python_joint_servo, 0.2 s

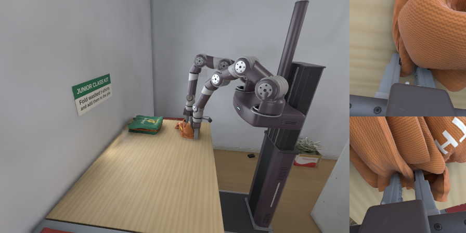R joints 14 73 -3 105 -1 5 -90, 422 -279 43, 0 0 -100, 98 -22 0, 23. L joints -46 60 48 45 0 28 38, 361 -123 17, -1 1 -100, -13 -99 -1, 24. Torso joints 843. Base. Camera 400 965 647, 10 -91 -40, -99 -12 2
right.servo_j([0.242, 1.276, -0.052, 1.828, -0.012, 0.090, -1.579])
right.gripper.move(0.023)
left.servo_j([-0.804, 1.044, 0.833, 0.783, 0.003, 0.492, 0.671])
left.gripper.move(0.024)
torso.move(0.843)
base.move(0.000, 0.000, 0.000)

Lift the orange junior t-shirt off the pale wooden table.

right.servo_j([0.244, 1.275, -0.051, 1.830, -0.005, 0.092, -1.587])
right.gripper.move(0.016)
left.servo_j([-0.805, 1.050, 0.830, 0.779, 0.004, 0.494, 0.672])
left.gripper.move(0.017)
